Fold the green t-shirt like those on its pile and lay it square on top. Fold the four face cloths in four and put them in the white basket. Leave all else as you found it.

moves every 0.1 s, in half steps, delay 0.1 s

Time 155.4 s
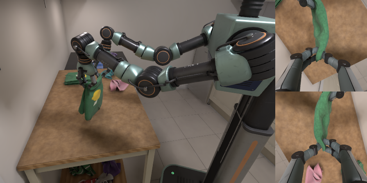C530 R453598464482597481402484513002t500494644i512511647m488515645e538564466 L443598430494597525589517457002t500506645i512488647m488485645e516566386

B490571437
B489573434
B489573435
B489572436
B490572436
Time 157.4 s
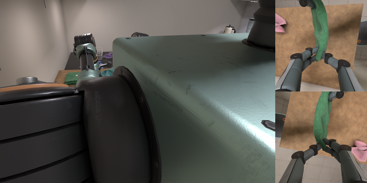C530 R490598441475597502448484584001t500494644i512511647m488514644e545564376 L458598428515597521523517404002t500506645i512488647m488486645e469566343

B493533470
B494528474
B496524478
B497520482
B497515486
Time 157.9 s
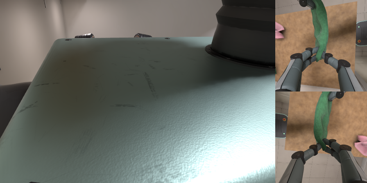C530 R493598437475597505457484589001t500494644i512511647m488514644e541565366 L460598427517597519513517402001t500506645i512488647m488486645e462566341

B497511490
Rm500485494 B498507494
hold
hold
hold
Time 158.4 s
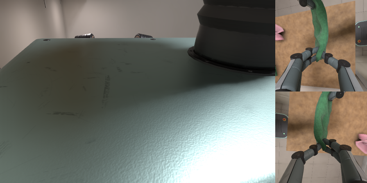C530 R493598435475597506459484590001t500494644i512511647m488514644e539565362 L460598426518597519510517402001t500506645i512488647m488486645e459566340

hold
hold
hold
hold
hold
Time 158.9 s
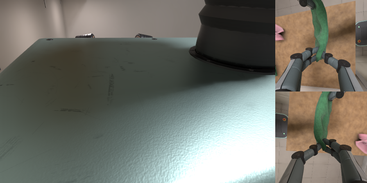C530 R494598436475597505459484590001t500494644i512511647m488514644e539565362 L460598427518597519510517402001t500506645i512488647m488486645e459566340

hold
hold
hold
hold
R503498490500504503500 L502498494500504500500
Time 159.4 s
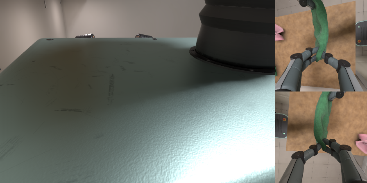C530 R494598436475597505459484590001t500494644i512511647m488514644e539565362 L460598427518597519510517402001t500506645i512488647m488486645e459566340

R507498480498508506500 L504498488500508503500
R511498471496510509500 L506498485500512503500
R514498463495512514500 L509498481500514503500
R514500461495516514500 L508498479500516503500
R514500461495516514500 L507498480500516503500
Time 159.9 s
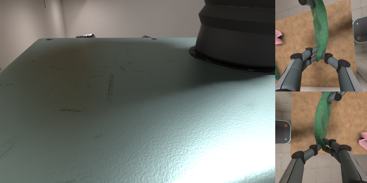C530 R496598429467594505469484594001t500494644i512511647m488514644e541572358 L462598424518597517500517402001t500505645i512488647m488486645e461568339

R512500459495516514500 L507500480499516502500
R511500461493514512500 L510500480498516503500
R511500461492514514500 L510500480500516503500
R513502462492516514500 L509500481502516501500
R513502462493514512500 L510502480504516498500
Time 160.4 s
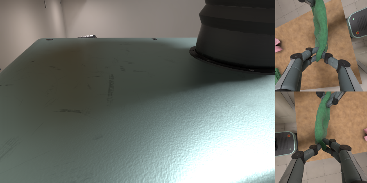C530 R499598419456590506485486598001t500495644i512511647m488514644e545584350 L464598419518597514485517403001t500505645i512488647m488487645e463571337

R511502461492510511500 L510502480506514495500
R508504461490510510500 L508504479506514492500
R508506461490510510500 L507504480506514492500
R510508463489510512500 L509508481506514492500
R509510467487510511500 L510510483508514493500
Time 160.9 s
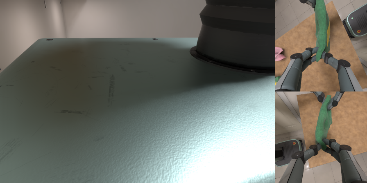C530 R501600409447585504497493600001t500495644i512511647m488514644e549592342 L466600414526595517473524407001t500505645i512488647m488487645e464576333

R508516479488510506500 L510516490506514495500
R505520494492508501500 L509520501504512495500
R503522510495504494500 L507524515498506499500
R505524521498502489500 L505524524498502503500
R504524525501500486500 L507524525499500504500
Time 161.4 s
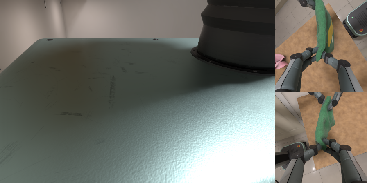C530 R503605407447585501504501600001t500495644i512511647m488514644e552595339 L469605415531594516465527410001t500505645i512488647m488487645e463579331

R505524524501500486500 L506524522499500504500
R505524521502502487500 L506524522499500504500
R505526521504502488500 L506524522501500506500
R503524522504500491500 L507524520
R505524521503500490500 L506524519502500504500
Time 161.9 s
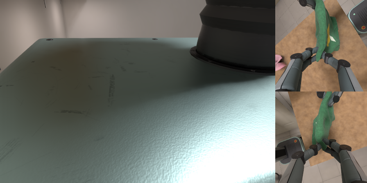C530 R504613414458591503505499600000t500495644i512511647m488514644e550592342 L470613422527595515464524410001t500505645i512488647m488487645e463574335

R505520516501502491500 L504520515502498504500
R503512510502500494500 L503514510502498504500
R502504504502500497500 L502506504
R501500498
hold
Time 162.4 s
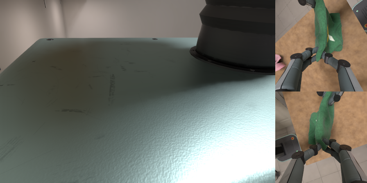C530 R505617418463593504505498600000t500495644i512511647m488514644e549590344 L471618426524596516464524410001t500505645i512488647m488487645e464571337

hold
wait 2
B501500500
B508498500
B521495500
B533492500
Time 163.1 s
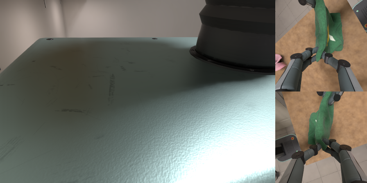C530 R505617419463593505505497600000t500495644i512511647m488514644e549591345 L471617427524596517464525410001t500505645i512488647m488487645e464571338

B539491500
R501504508 B535491500
B524494500
hold
hold
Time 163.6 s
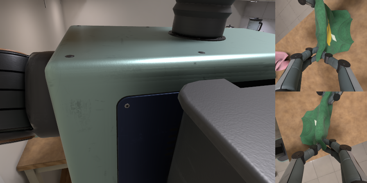C530 R505619440463593503505498600000t500495644i512511647m488514644e549590363 L470619448524596516464524410001t500505645i512488647m488487645e463571356

hold
hold
hold
hold
hold
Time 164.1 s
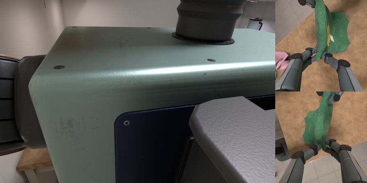C530 R505618437463593504505498600000t500495644i512511647m488514644e549590363 L470618445524596516464524410001t500505645i512488647m488487645e463571356

hold
hold
hold
hold
hold
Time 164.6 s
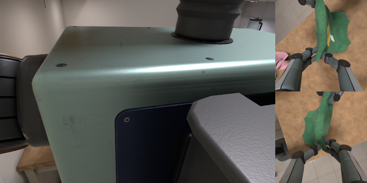C530 R505617437463593504505497600000t500495644i512511647m488514644e549591363 L471617444524596517464525410001t500505645i512488647m488487645e463572356

hold
hold
hold
hold
hold
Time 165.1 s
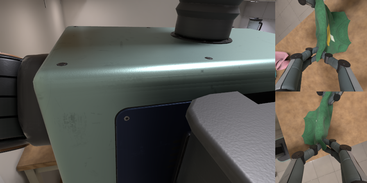C530 R505618437463593504505497600000t500495644i512511647m488514644e549590363 L471618445524596517464524410001t500505645i512488647m488487645e463571356

R500504503 L500504503
R501512508500500497500 L502512507502500501500
R502520514 L503520512
R503526517501500496500 L504526515502500501500
R504530518501500496500 L503528520502500504500
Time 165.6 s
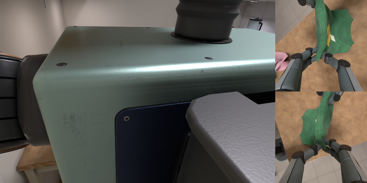C530 R505621440465593504505498600000t500495644i512511647m488514644e549590364 L471621447523596517464525410001t500505645i512488647m488487645e463570357

R503530520501500496500 L504530518
R503530520 L504528515503500502500
R504530518501502496500 L502530514508500503500
R503528517 L504530515513498502500
R503530517502500497500 L505528514518498503500
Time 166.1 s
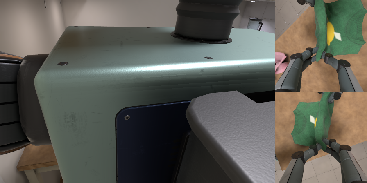C530 R506630445469595504506498600000t500495644i512511647m488514644e550587368 L472631453520596521464527411001t500505645i512488647m488487645e461560362

R504530518 L503530512518498503500
R503530517502500497500 L503530512519498501500
R504530515 L503530512519498501500
R503530517502500497500 L503532512519498504500t500476485
R503530517 L503530512522498504500
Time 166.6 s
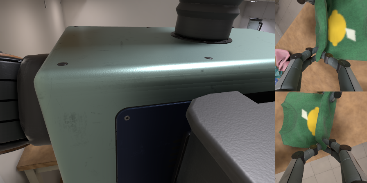C530 R507640451471596505505496600000t500495644i512511647m488514644e551584372 L473640459518591537465541416001t500505644i512488648m488487645e462565360

R504530515501502498500 L503528510523498502500
R503522512501502498500 L502522507520498503500
R502514507 L502514504513498502500
R502508501501500498500 L502506501509498501500
L500500497
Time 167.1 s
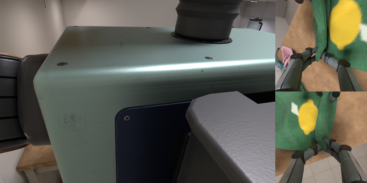C530 R508647455473596506506495600000t500495644i512511647m488514644e551579376 L473647462515584552466553423001t500505644i512488648m488487645e464570357

hold
hold
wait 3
L500496493
hold
hold
